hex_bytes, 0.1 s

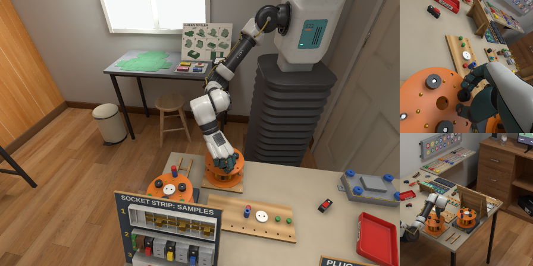R 64 575 491, -1 100 1, 57 1 -82, 32, tips 15 23 124, 24 70 125, 6 71 125, -10 41 65, -22 40 58. Base. Camera 685, -2 65 76, 100 4 0

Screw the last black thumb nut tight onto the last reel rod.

80080080080F806598AA0800800800800800800800800800800800800800800800800800800
